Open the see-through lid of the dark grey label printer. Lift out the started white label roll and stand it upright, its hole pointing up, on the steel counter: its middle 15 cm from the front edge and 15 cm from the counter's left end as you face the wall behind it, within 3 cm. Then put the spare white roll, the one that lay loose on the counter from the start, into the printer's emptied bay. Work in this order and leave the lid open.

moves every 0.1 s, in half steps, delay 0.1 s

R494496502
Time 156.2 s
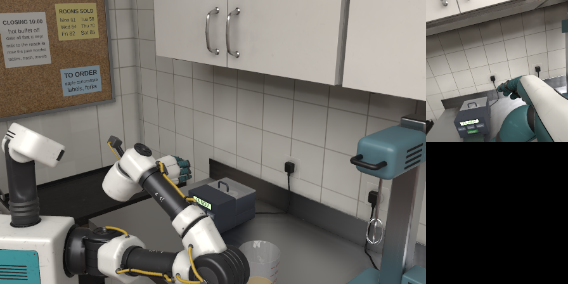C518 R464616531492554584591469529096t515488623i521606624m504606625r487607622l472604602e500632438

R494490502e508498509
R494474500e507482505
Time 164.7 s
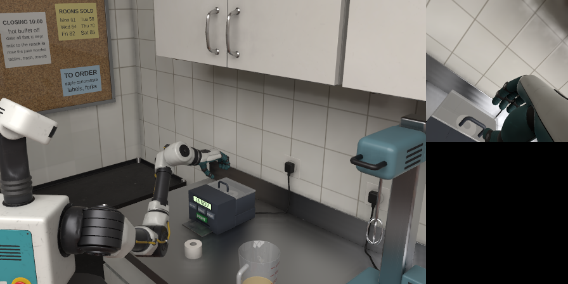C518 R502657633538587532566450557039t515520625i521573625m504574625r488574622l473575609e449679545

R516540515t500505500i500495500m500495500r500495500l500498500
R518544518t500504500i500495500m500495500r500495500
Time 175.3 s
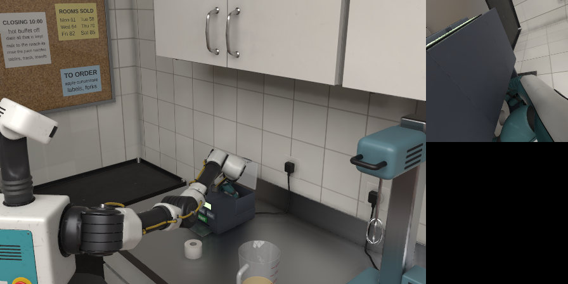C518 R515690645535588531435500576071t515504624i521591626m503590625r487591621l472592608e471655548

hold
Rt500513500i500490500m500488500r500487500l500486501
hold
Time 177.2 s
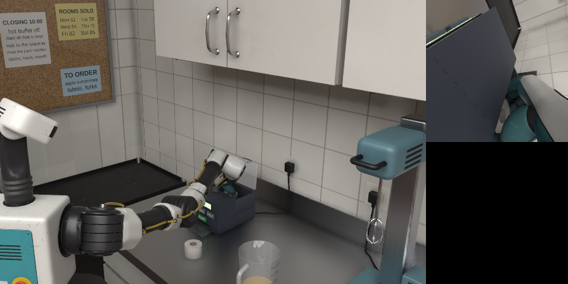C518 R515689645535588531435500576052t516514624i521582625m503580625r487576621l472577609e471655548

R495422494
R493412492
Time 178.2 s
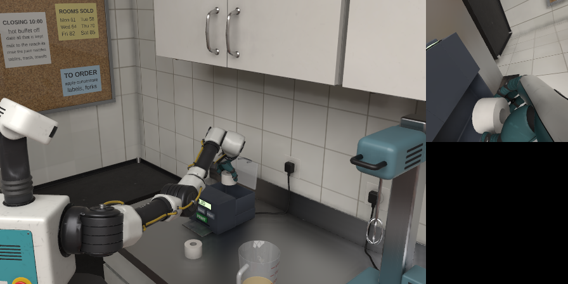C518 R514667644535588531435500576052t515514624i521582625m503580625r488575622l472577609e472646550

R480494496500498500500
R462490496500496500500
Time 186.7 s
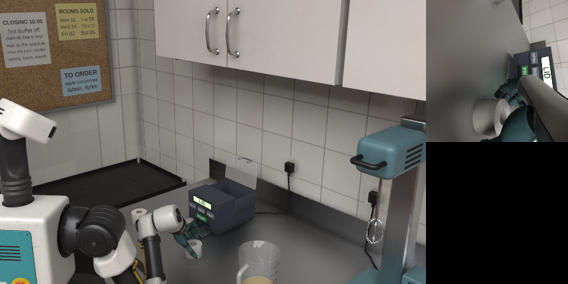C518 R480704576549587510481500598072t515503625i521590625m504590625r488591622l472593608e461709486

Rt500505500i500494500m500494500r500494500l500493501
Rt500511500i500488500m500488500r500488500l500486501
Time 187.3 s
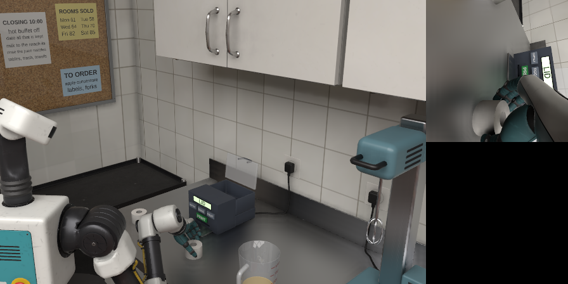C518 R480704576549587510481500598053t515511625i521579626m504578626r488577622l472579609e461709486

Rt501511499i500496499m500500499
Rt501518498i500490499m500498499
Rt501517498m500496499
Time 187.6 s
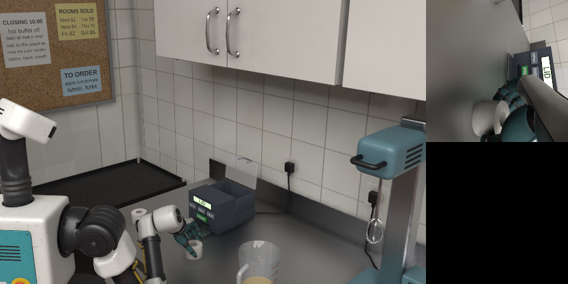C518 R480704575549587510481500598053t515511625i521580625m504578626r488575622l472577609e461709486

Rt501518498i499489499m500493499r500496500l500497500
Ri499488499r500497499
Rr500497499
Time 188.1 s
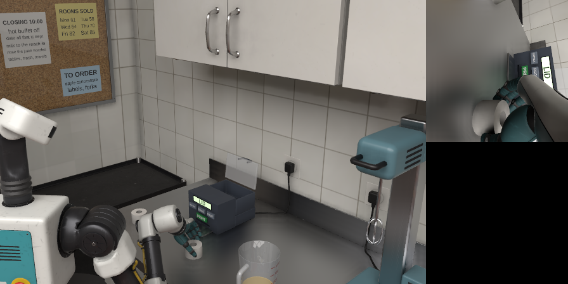C518 R480704576549587510481500598051t515512625i521579625m504577625r487574621l472574609e461709486

R497492500
R497482500
R492464507
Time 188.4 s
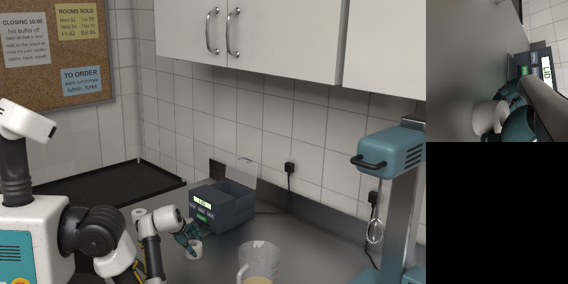C518 R480704576549587509481500598051t515512625i521579625m504577625r487573621l472574609e461709486

R483446520t500519497
R470430539
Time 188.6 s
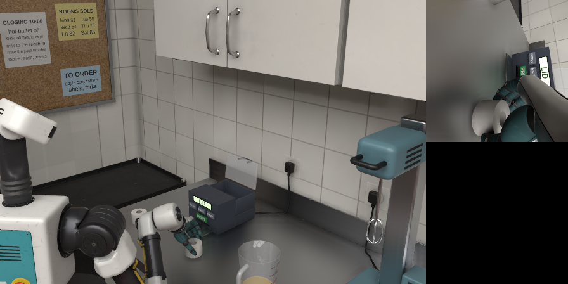C518 R480701576549587509481500598051t515512625i521579626m504577625r487573621l472574609e461709488

R460424558
R455420573500498500500
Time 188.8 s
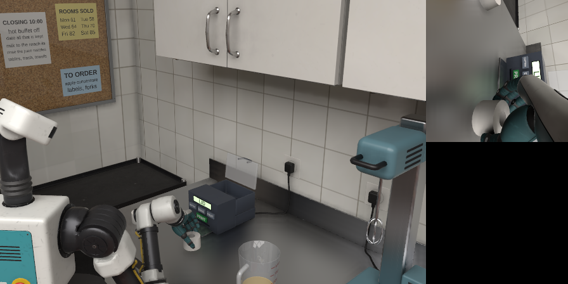C518 R478695579549587510481500598051t515512625i521579626m504577625r487573621l472574609e455709498

R454418582500496500500
R467418587500494500500
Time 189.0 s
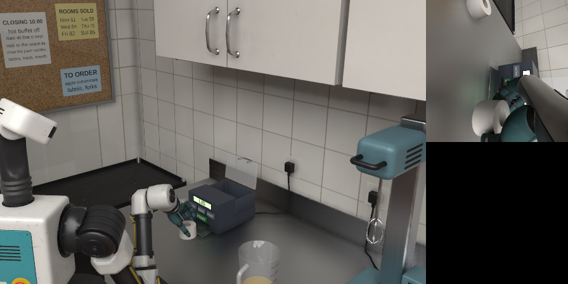C518 R474688586549587510481500598051t515512625i521579626m504577625r487573621l472574609e445706512

R481422588500492500500
R502428591502490499500
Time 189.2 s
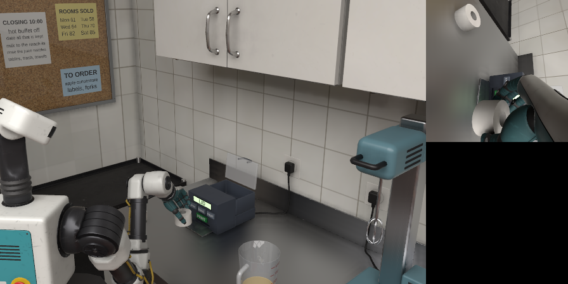C518 R470680595549587511479500598051t515512625i521579626m504577625r487573621l472574609e438701525

R521436592502486499500
R546448590502482499500
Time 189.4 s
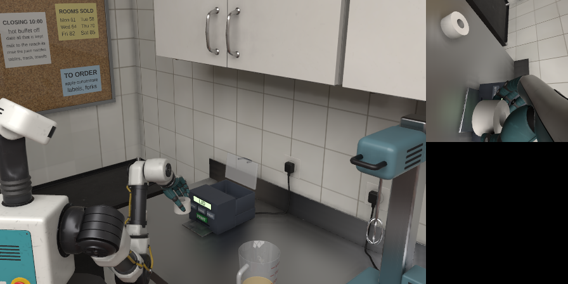C518 R470674604548587512476500597051t515512625i521579626m504577625r487573621l472574609e438694534

R567460584500480500500
R583474579503476500500t499519498r501499500
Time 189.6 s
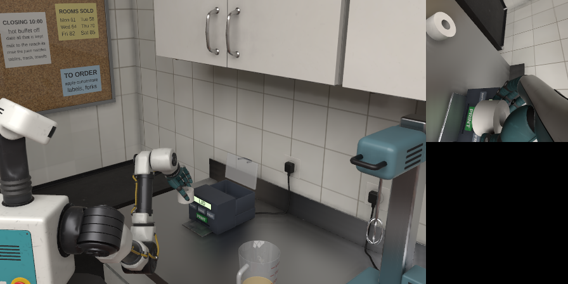C518 R474668613548587514471500596051t515512625i521579626m504577625r487573621l472574609e444687540

R591486572503474500500
R598494568503472500500
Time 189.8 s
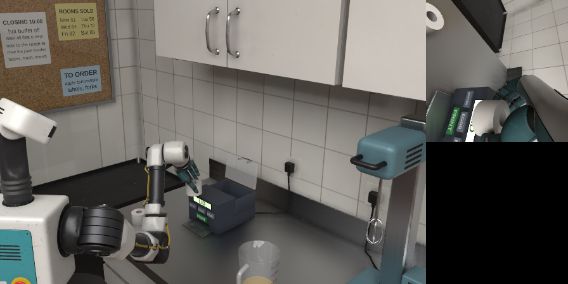C518 R482666621547587517464501593051t515512625i521579626m504577625r487573621l472574609e453681542

R601500566503470500500
R595502561503470500500
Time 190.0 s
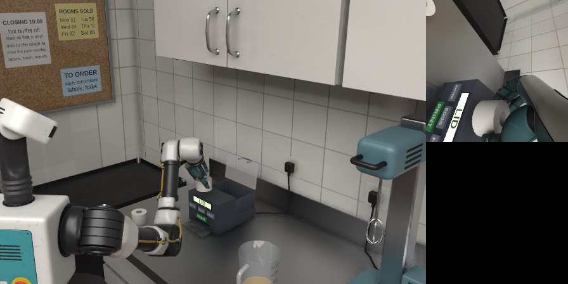C518 R491666628545587522456501590051t514512625i521579626m504577625r488574622l472574609e461675543

R584502554503474500500
R571502549502476499500
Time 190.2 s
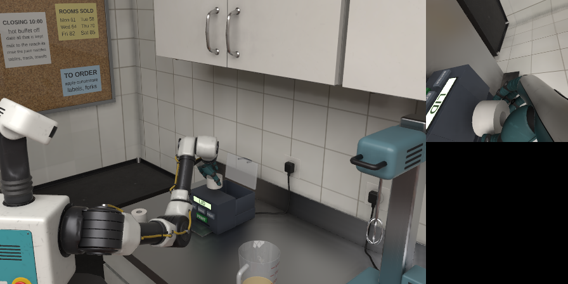C518 R501666634542587526447500585051t514512625i521579626m504577625r488574622l472574609e467668545

R557502538502480499500
R539500527502484499500
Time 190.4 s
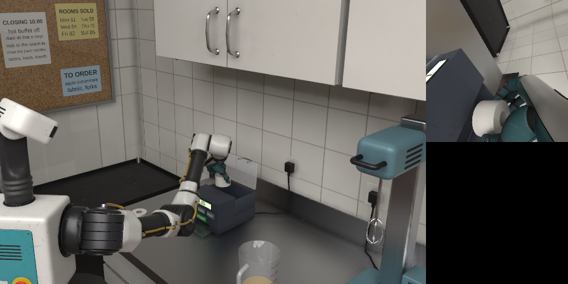C518 R508667640539587529440500580051t514512625i521579626m504577625r488574622l472574609e470659547

R522498513
hold
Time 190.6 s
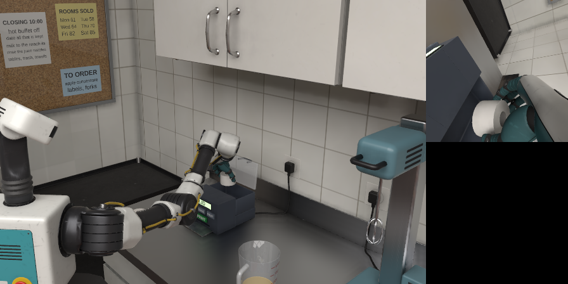C518 R513667643538587531436500577051t514512625i521579626m504577625r488574622l472574609e471651549

hold
hold
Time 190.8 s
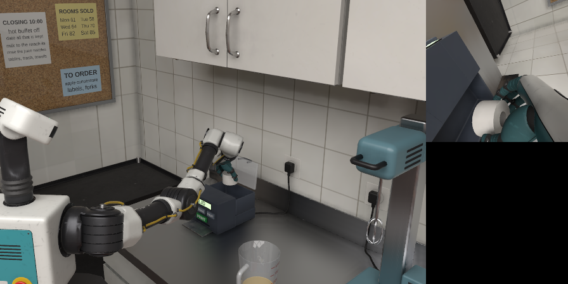C518 R514667644537587532435500576051t514512625i521579626m504577625r488574622l472574609e471649550

hold
hold
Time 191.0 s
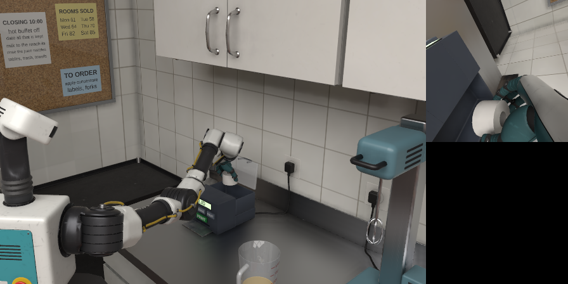C518 R514667644538587532435500576051t514512625i521579626m504577625r488574622l472574609e471649550

R498494494
Rt501519497r500498500
hold
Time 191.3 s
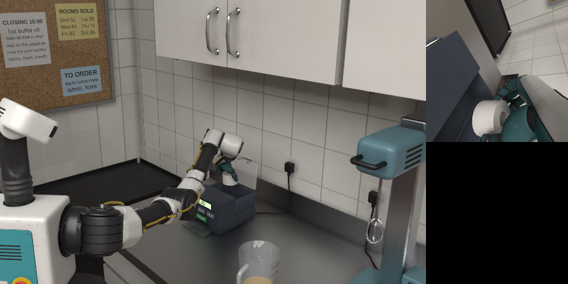C518 R514667644538587532435500576051t514512625i521579626m504577625r488574622l472574609e471649550

hold
R497506497
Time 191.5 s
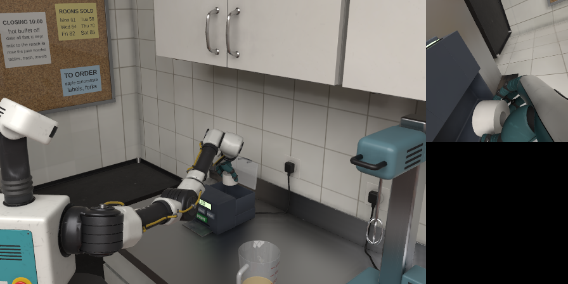C518 R514667644538587532435500576051t514512625i521579626m504577625r488574622l472574609e471650550

R499520498
R500542500
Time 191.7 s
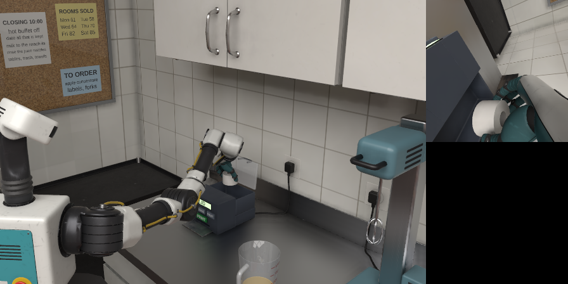C518 R514668644538587533435500576051t514512625i521579626m504577625r488574622l472574609e472650549

R501556502
R500568500
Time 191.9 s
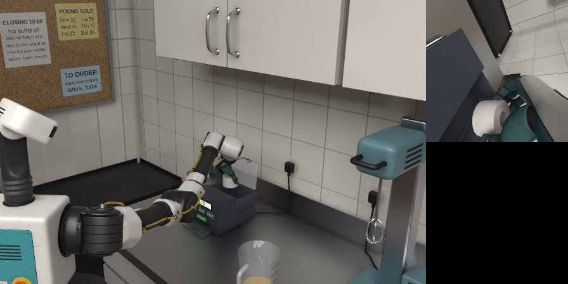C518 R514671644538587533435500576051t514512625i521579626m504577625r488574622l472574609e472651549

R499566498
R497558497
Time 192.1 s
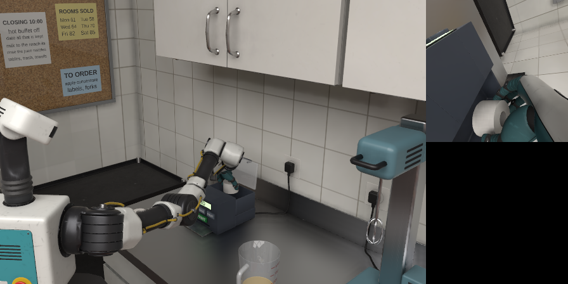C518 R515678644538587532435500576051t514512625i521579626m504577625r488574622l472574609e472654548

R497546497
R497532497
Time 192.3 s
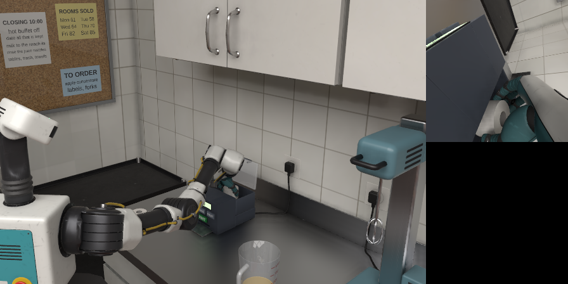C518 R515685644538587532435500576051t514512625i521579626m504577625r488574622l472574609e471657547

R496520495t501514498i500492499m500496499
R497506497t500505500i500497500m500499500r500499500
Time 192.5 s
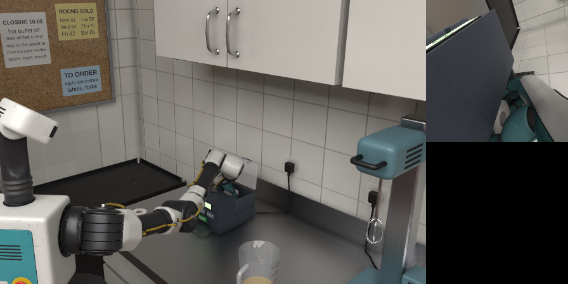C518 R515689644538587532435500576051t514512625i521579626m504577625r488574622l472574609e471658547

Rt500499500i500501500m500501500r500501500l500501500
Rt500497500i500504500m500503500r500504500l500504500
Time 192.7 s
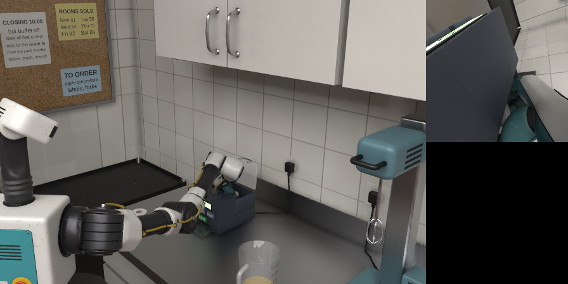C518 R515690644538587533435500576051t514512624i521579626m504577625r487573622l472574609e471659547

Rt500496500i500505500m500505500r500506500l500506500
Rt500492500i500510500m500511500r500515500l500516499
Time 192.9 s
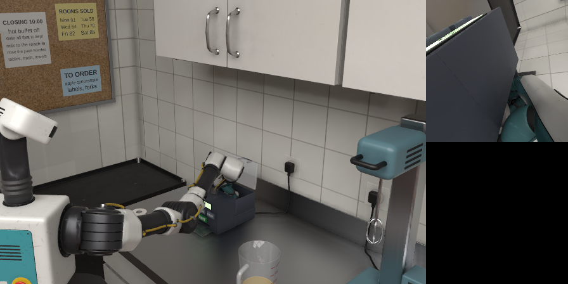C518 R515690644538587533435500576055t514510625i521581626m504579625r487575622l472575609e471659547

Rt501494500i500507500m500509500
Rt501497500i500504500
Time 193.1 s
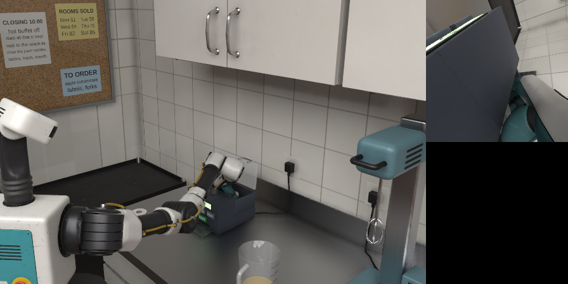C518 R515690644538587532435500576062t514507625i521585626m504583626r487581622l472582610e471659547

Rt501500500
Rt500501500
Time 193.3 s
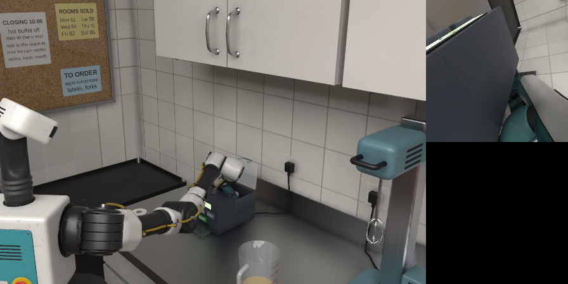C518 R515690644538587532435500576070t515504625i521589626m504589625r487589622l472591608e471659547

Rl501499500
hold
Rl500500501
hold
R496490495t500496500i500504500m500504500r500504500l500504499
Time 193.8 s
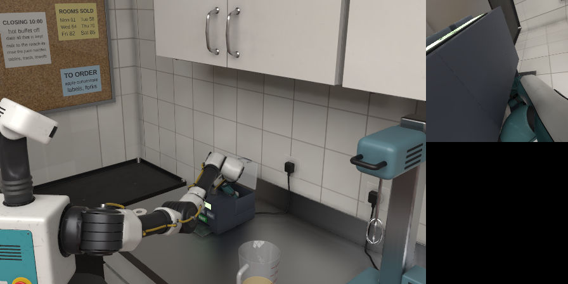C518 R515690644538587532435500576070t515504625i521589626m504589625r487590622l473591608e471659547

R493480492
R491462489
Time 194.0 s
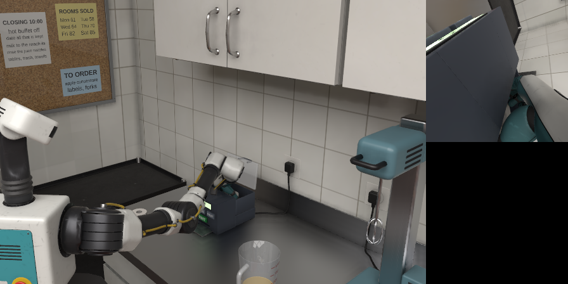C518 R515690644538587532435500576071t515504625i521590626m504590625r487590622l473590609e471659547

R488442489
R483426486
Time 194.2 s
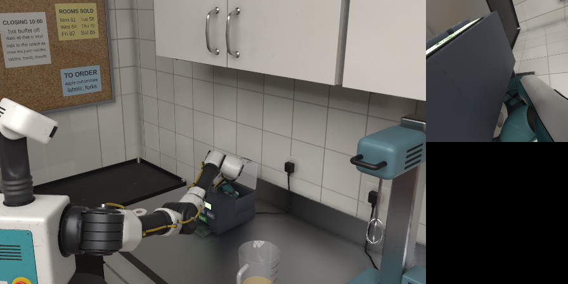C518 R514687644538587533435500576077t515501625i521593626m504593625r487593622l473593608e471659546

R477416480
R470412471
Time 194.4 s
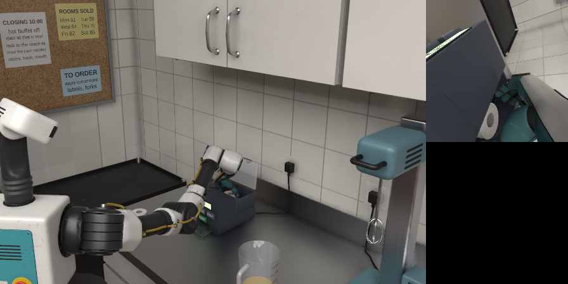C518 R513681643538587533435500576077t515501625i521593626m504593625r487593622l473594608e472659546

R462410465
R452414457
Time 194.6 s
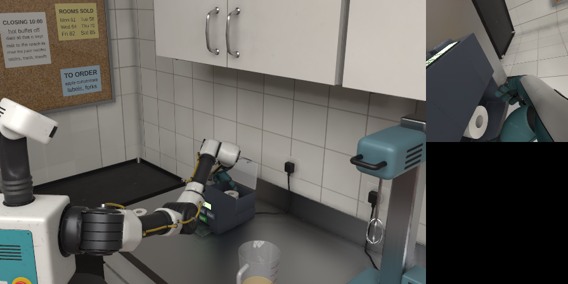C518 R511673641538587533435500576077t515501625i521593626m504593625r487593622l473594608e472659546

R443422449
R433434441
